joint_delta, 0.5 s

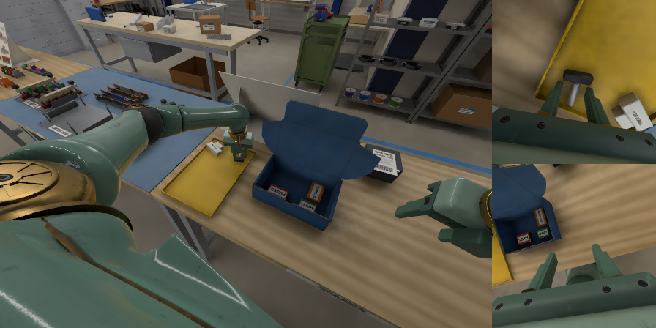R joints 108 43 -94 131 108 -94 -63, 407 -117 1121, 34 14 -93, 5 -99 -13, 60. L joints 67 47 -81 66 94 -80 71, 551 401 869, 12 6 -99, -45 89 0, 37. Torso joints 388. Base. Head 36 48. Camera 113 47 1424, 54 40 -74, 59 -81 0

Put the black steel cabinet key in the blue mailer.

L501500499502500498508463 B500500500
